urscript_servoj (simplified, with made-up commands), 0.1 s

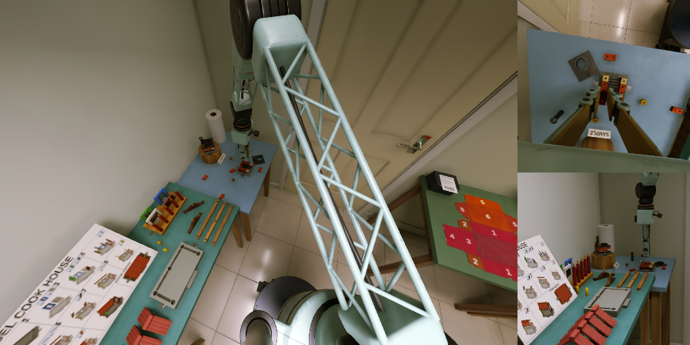R joints -41 62 89 0 30 -49, 684 560 92, 0 -1 -100, -100 -1 0, 16. Torso joints 255. Camera 47 235 944, 53 20 -82, 35 -94 0
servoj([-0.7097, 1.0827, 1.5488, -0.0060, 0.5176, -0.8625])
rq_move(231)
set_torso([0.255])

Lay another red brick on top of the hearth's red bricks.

servoj([-0.7106, 1.0892, 1.5441, -0.0052, 0.5170, -0.8615])
rq_move(241)
